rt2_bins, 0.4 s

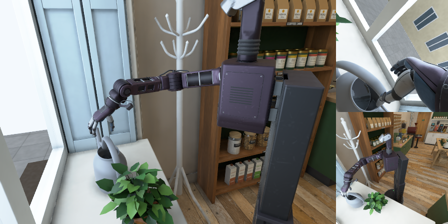R 566 166 274, 16 -6 -99, 46 89 2, 61, tips 12 2 105, 18 76 106, 3 77 105, -10 77 103, -23 78 91. Camera -22 705 657, 43 -82 -37, -89 -45 -2

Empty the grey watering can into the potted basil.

0 140 123 129 181 152 127 60 128 128 128 128 128 128 128 128 128 128 128 128 128 128 128
